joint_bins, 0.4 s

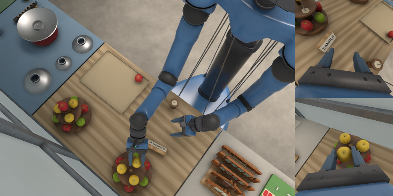R joints -9 29 91 19 -78 157, 709 -45 164, 59 41 -69, 57 -82 0, 47. L joints -19 0 128 24 -91 152, 460 -9 126, 38 -55 -74, -82 -57 0, 61. Torso joints 646. Base. Camera 760 61 1373, -26 -21 -94, -62 78 0

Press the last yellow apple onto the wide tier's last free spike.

128 125 123 129 135 126 112 128 128 128 128 128 128 166 128 128 128 128
